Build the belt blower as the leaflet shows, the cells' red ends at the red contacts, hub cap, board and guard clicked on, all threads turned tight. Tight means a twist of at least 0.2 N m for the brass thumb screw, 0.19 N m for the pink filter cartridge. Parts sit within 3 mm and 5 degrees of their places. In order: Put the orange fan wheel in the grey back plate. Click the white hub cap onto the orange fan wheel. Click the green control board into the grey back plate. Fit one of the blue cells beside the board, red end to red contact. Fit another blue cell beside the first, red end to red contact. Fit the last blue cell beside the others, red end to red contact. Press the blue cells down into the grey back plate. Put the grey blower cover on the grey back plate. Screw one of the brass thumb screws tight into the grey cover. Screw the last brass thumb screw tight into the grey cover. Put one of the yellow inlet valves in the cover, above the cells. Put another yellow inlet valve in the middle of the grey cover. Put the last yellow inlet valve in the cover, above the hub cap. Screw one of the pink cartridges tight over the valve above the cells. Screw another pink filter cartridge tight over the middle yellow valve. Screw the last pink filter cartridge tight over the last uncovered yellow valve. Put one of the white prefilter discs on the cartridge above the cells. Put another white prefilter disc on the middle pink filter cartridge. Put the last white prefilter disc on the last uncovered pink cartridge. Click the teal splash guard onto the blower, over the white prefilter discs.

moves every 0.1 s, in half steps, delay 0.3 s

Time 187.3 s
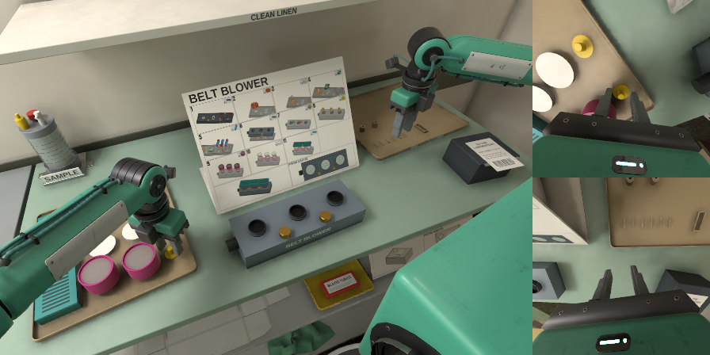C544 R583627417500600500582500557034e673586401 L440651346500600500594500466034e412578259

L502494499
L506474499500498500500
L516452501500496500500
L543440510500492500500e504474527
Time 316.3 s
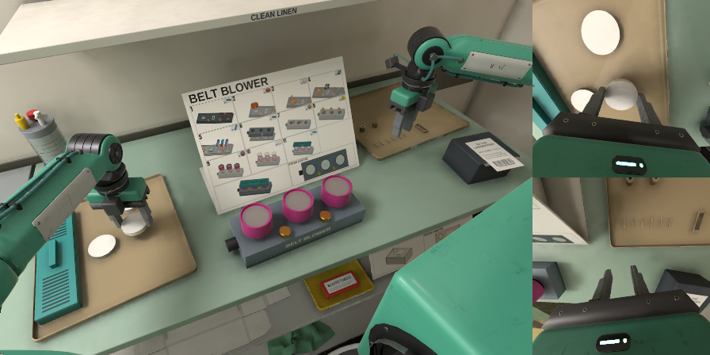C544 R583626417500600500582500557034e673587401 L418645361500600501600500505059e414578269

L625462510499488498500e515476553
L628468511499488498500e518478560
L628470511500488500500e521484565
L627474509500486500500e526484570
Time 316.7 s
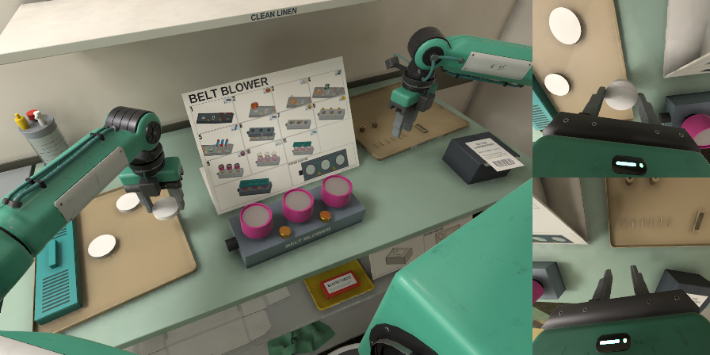C544 R583626417500600500582500557034e673587401 L440634364499600501599501511059e415574274

L627476509499486498500e533480575
L630480510499486498500e540482581
L628480511500486500500e545482583
L627484509500488500500e551486584
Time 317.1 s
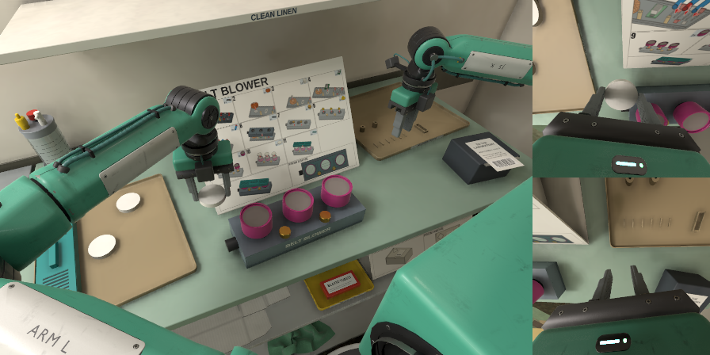C544 R583626418500600500582500557034e673586401 L467628366499600501598501521059e419569287

L630486510502488499500e558484585
L628490511501488497500e567484585
L627492509501490497500
L620498508500490500500
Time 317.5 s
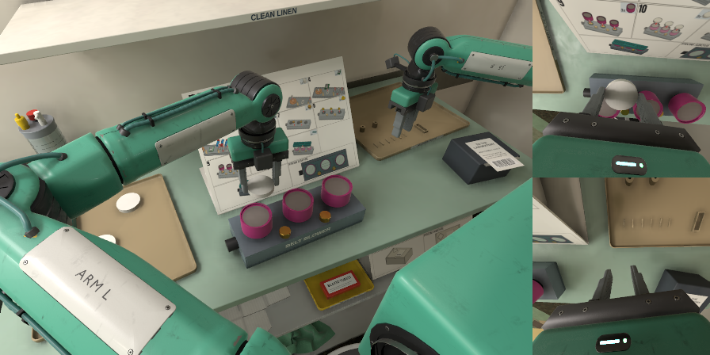C544 R583626418500600500582500557034e673587401 L494624369499600500595501530059e428565305

L606504508500492500500
L583514506
L559522502501496497500
L530516501
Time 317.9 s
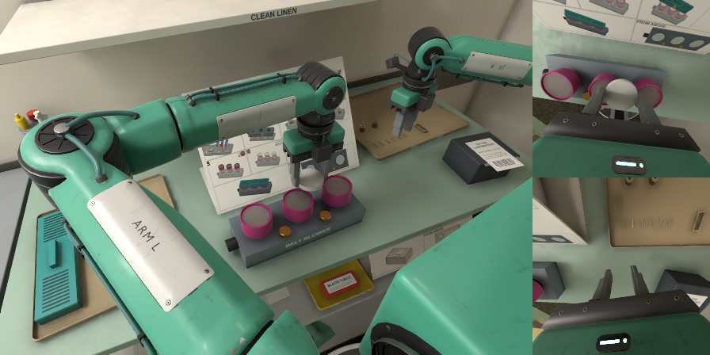C544 R584627418500600500582500557034e673587401 L521623372499600500593500538059e443562322

hold
hold
L498498496
hold
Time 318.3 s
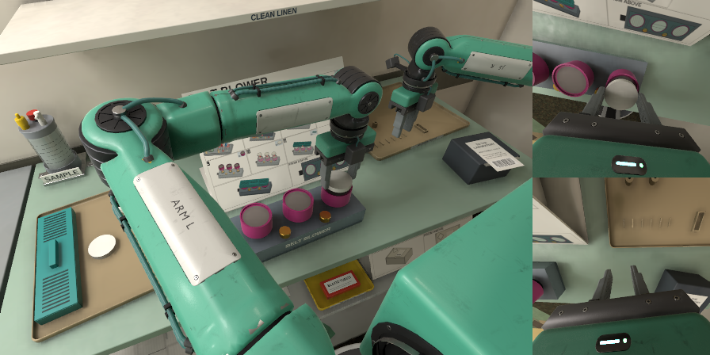C544 R584627418500600500582500557034e673587402 L534627374500600500591500541059e453564331

hold
hold
L498498496
hold
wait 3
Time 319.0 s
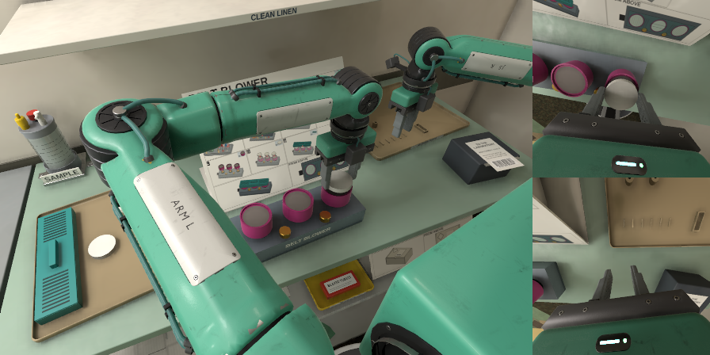C544 R583627418500600500582500557034e673587401 L534627374500600500591500541059e452564331

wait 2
L499502498
L498506501
L498508501501500502500
L498508501
L499510498
L499510498
L501508497
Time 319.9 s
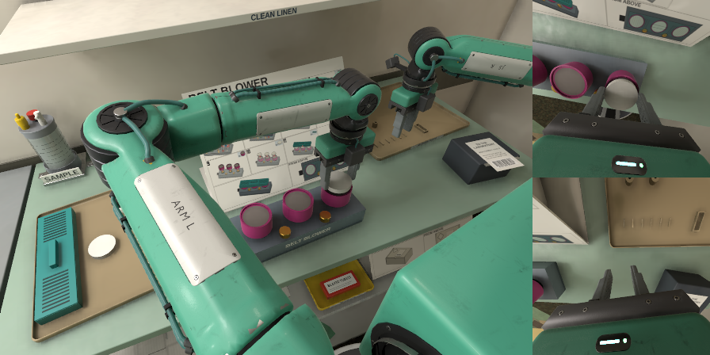C544 R583627418500600500582500557034e673587401 L534628374500600500591500541059e453564331

hold
L499498498
hold
hold
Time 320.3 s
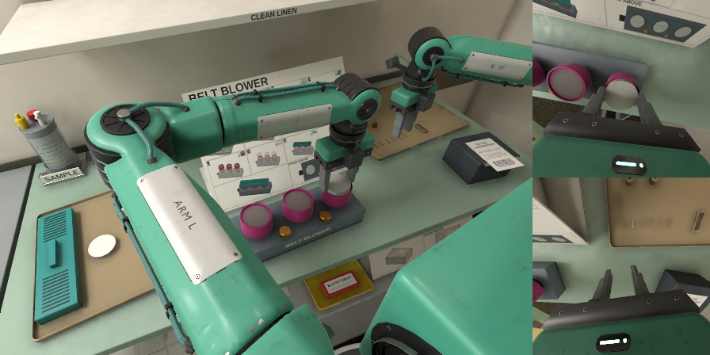C544 R583627418500600500582500557034e673587401 L534630374499600500591500541059e453566331

L500498496
hold
hold
L499498498500500500511
hold
